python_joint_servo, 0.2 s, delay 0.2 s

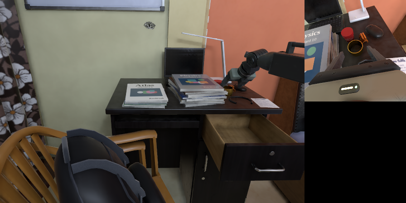R joints -13 277 -13 -44 -161, 1013 186 250, 73 1 -68, 1 -100 0, 86. Torso joints 498. Camera 61 640 545, 93 -3 -38, -3 -100 1
arm.servo_j([-0.233, 0.277, -0.235, -0.775, -2.815])
arm.gripper.move(0.086)
torso.move(0.498)

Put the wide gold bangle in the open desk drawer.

arm.servo_j([-0.215, 0.343, -0.152, -0.942, -2.881])
